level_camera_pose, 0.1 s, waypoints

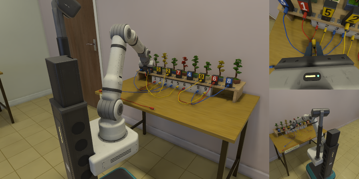R 95 417 1459, 19 82 53, 94 0 -33, 13. Base. Camera 568, -1 36 93, 100 4 0
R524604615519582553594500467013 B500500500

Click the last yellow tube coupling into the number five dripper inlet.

R536607625535582546580500440000 B501500500
